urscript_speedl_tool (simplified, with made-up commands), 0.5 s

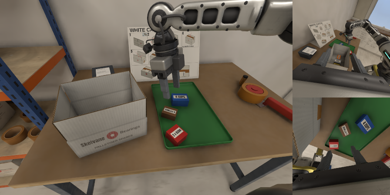R 85 255 331, 23 96 -14, 60 -3 80, 60. L -336 35 228, 85 31 43, 45 1 -89, 63. Base. Head -20 41. Camera 427, 0 66 75, 100 0 0

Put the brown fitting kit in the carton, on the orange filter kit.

right: speedl(in_tool([0.046, 0.057, 0.136, -0.08, 0.01, -0.49]), a=5)
right: rq_move(117)
left: speedl(in_tool([0.000, 0.000, 0.000, 0.00, 0.00, 0.00]), a=5)
left: rq_move(109)
set_base([0.000, 0.000, 0.000])
set_head([0.00, 0.00])
